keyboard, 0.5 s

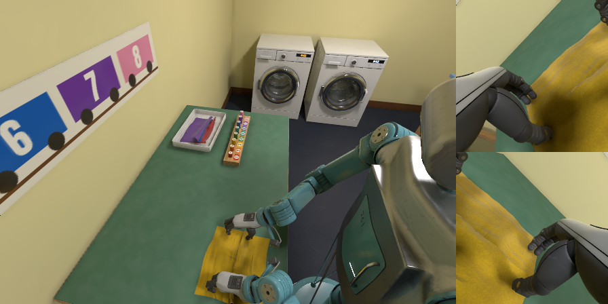R 46 797 438, -15 99 4, -95 -16 26, 56, tips 15 11 124, 21 82 125, 4 83 125. L -4 797 250, -15 99 4, 95 16 -26, 55, tips 15 -10 125, 21 -81 126, 4 -80 126. Base. Camera 818, 0 66 75, 100 -1 0

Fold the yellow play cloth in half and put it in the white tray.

R> d4 f1 s2 x16 thumb 0 3 0 index 0 -5 0 middle 0 -6 0 L> d4 f1 s1 x14 thumb 0 -5 0 index 0 5 0 middle 0 6 0
